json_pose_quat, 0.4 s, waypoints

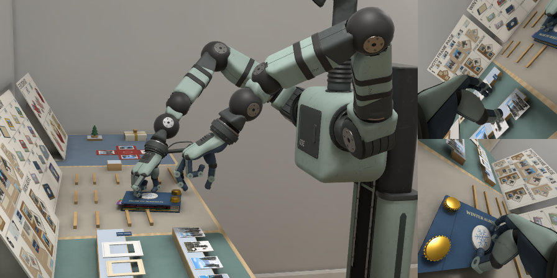R 553 -55 21, 0 0 -100, 72 69 0, 27, tips 13 12 91, 13 66 91, 5 37 62, -8 34 55. L 482 240 136, 1 -1 -100, -100 1 -1, 38, tips 13 -14 104, 19 -64 105, 5 -64 105, -8 -34 56. Base. Camera 728 1394 469, -22 -96 -19, -97 22 3
{"right": {"position": [0.553, -0.055, 0.021], "rotation": [0.001, 0.391, 0.920, -0.001], "gripper": 0.027, "thumb": [0.013, 0.012, 0.091], "index": [0.013, 0.066, 0.091], "middle": [0.005, 0.037, 0.062], "ring": [-0.008, 0.034, 0.055]}, "left": {"position": [0.482, 0.240, 0.136], "rotation": [0.002, 0.703, -0.712, 0.006], "gripper": 0.038, "thumb": [0.013, -0.014, 0.104], "index": [0.019, -0.064, 0.105], "middle": [0.005, -0.064, 0.105], "ring": [-0.008, -0.034, 0.056]}, "base": [0.000, 0.000, 0.000]}

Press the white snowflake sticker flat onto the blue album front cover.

{"right": {"position": [0.551, -0.054, 0.020], "gripper": 0.024, "thumb": [0.013, 0.014, 0.091], "index": [0.013, 0.064, 0.091], "middle": [0.005, 0.037, 0.061]}, "left": {"rotation": [0.001, 0.702, -0.712, 0.006], "ring": [-0.008, -0.034, 0.055]}}
